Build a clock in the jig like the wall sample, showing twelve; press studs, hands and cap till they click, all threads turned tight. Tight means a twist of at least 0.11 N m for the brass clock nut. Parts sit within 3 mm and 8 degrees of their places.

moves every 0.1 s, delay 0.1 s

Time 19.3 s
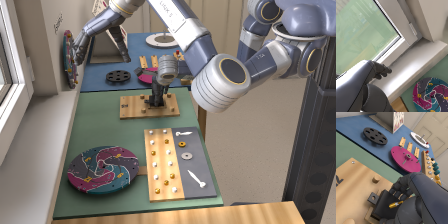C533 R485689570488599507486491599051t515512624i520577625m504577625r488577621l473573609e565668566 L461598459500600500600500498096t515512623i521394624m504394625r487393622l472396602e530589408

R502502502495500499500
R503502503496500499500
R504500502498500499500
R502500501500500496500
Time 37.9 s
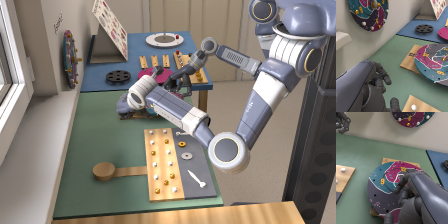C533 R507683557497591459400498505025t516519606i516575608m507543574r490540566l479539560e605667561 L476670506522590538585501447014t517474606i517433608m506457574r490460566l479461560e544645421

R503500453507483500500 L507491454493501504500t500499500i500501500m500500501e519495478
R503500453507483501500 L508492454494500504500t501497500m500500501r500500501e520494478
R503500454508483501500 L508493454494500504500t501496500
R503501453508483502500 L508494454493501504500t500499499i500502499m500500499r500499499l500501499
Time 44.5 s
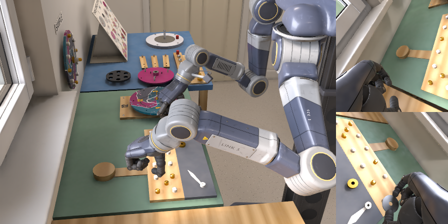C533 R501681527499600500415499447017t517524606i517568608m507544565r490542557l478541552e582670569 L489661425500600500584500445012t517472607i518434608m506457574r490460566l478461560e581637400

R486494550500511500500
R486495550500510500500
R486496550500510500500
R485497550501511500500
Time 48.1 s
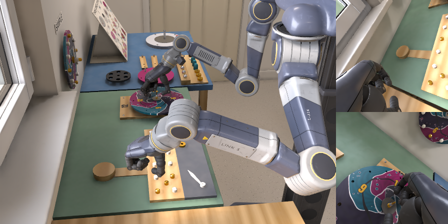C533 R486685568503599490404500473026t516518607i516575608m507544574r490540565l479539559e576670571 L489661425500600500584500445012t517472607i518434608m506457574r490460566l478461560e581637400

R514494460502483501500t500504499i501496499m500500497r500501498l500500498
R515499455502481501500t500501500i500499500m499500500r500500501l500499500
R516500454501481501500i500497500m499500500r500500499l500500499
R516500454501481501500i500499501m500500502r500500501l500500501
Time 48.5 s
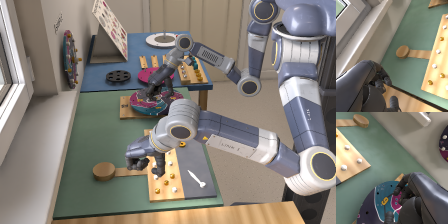C533 R493683551504600494413500450020t516522606i517571607m506544573r490540565l479539559e579670570 L489661425500600500584500445012t517472607i518434608m506457574r490460566l478461560e581637400

R515501455501481501500t500501500i500499500
R515502455501480501500t500504499i500497499m500500498r500500499l501501499
R515502455501481502500t500502500i500501500m500499500r500500501l501500500
R516502455501481502500i500501500m500500501
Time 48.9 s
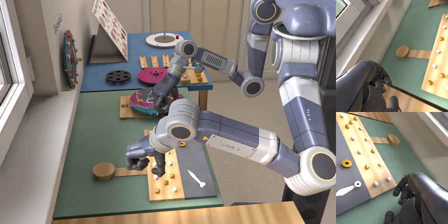C533 R499683533504600497429500430019t516523606i517569607m506544574r490540565l479539559e579670570 L489661425500600500584500445012t517472607i518434608m506457574r490460566l478461560e581637400

R516503455501481502500
R515505455501481502500
R515506457500481502500e485498503
R513508463500484501500e486498502
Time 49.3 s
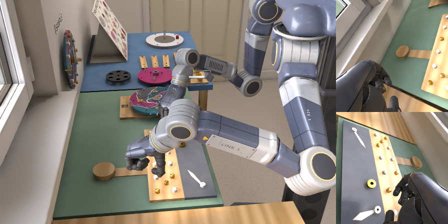C533 R507685511501600500455500410018t516524606i517570607m506544575r490540566l479539559e573670570 L489661425500600500584500445012t517472607i518434608m506457574r490460566l478461560e581637400

R511511471500488501500
R507511483500493501500
R503509496
R501505501
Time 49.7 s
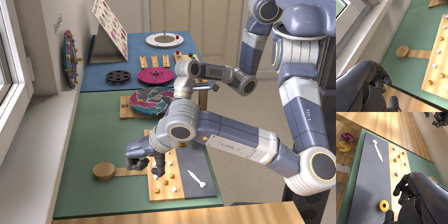C533 R511690500500600501470501405018t516524606i517570607m506544575r490540566l479539559e571669570 L489661425500600500584500445012t517472607i518434608m506457574r490460566l478461560e581637400

hold
hold
hold
R501505501499500500500
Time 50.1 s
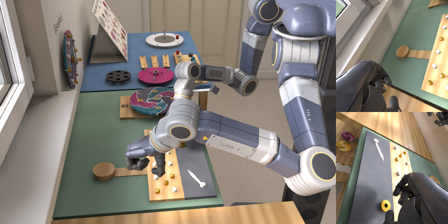C533 R511691500500600501470500405018t516524606i517570607m506544575r490540566l479539559e572669570 L489661425500600500584500445012t517472607i518434608m506457574r490460566l478461560e581637400

R502511502
R502513502
R501511501
R501509500
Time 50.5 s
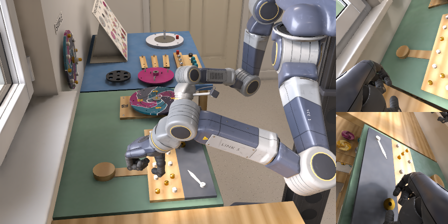C533 R511696501500600500470500405018t516524606i517570607m506544575r490540566l479539559e575670570 L489661425500600500584500445012t517472607i518434608m506457574r490460566l478461560e581637400

R501507500
R501504501
hold
Ri500500501
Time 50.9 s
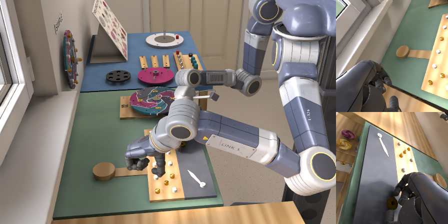C533 R511698500500600500470499405018t516524606i517570607m506544575r490540566l479539559e575670570 L489661425500600500584500445012t517472607i518434608m506457574r490460566l478461560e581637400

R501501501500499500500t501504500i500497501
Ri500496501
Rt501504500
Ri500496500
Rt500502500i500496500
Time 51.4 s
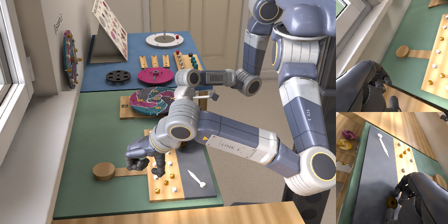C533 R511697500499600499470499405012t517528606i517567607m506544575r490540566l479539559e575670570 L489661425500600500584500445012t517472607i518434608m506457574r490460566l478461560e581637400

Ri500496500
Rt500500501i500501500
Rt500500499i500499500m500500499r500500499
Rt500503499i500497499m500500497r500500497l500500498
hold
Ri501496499m500500497r500500497l501500497
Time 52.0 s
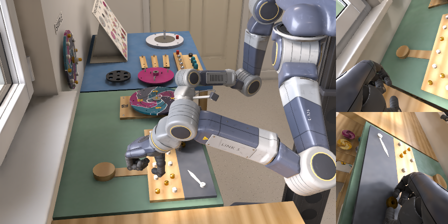C533 R511698500500600499470499405010t517529606i518564607m506544573r490540564l479539558e575670570 L489661425500600500584500445012t517472607i518434608m506457574r490460566l478461560e581637400

Rt501503499i501495499m500500497r500500497
Rm500500497l501501497
Rt500504499m500500497r500500497
Rm500500497l500500498
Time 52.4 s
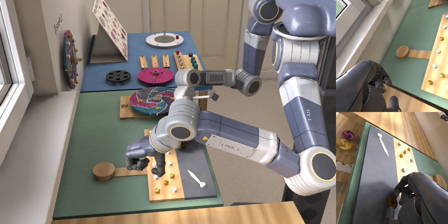C533 R511698500500600499470499405009t518530606i518564607m506544569r490540561l479540555e575670570 L489661425500600500584500445012t517472607i518434608m506457574r490460566l478461560e581637400

Rm500500497r500501497l500500498
R502500501
R501498501m500500497r500501498l500501498
R501494501
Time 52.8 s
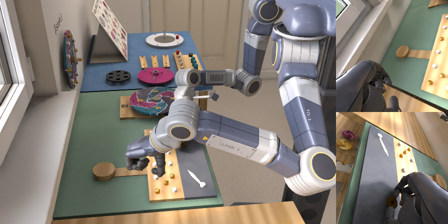C533 R511697500500600499470499405009t518530606i518564607m506544566r490541558l479540553e575670570 L489661425500600500584500445012t517472607i518434608m506457574r490460566l478461560e581637400

R501489502m500501498r500501498
R499482508
R495478517500499500500m500501499r499501499l500501499
R491478529500497500500
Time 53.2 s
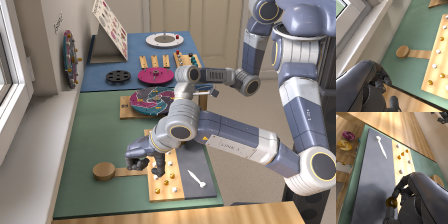C533 R510692503500600500471500404010t517530606i518564608m506545563r490542556l479541551e573669570 L489661425500600500584500445012t517472607i518434608m506457574r490460566l478461560e581637400

R488481540500496500500
R487484545500496500500
R486487546500496500500
R486489546500496500500
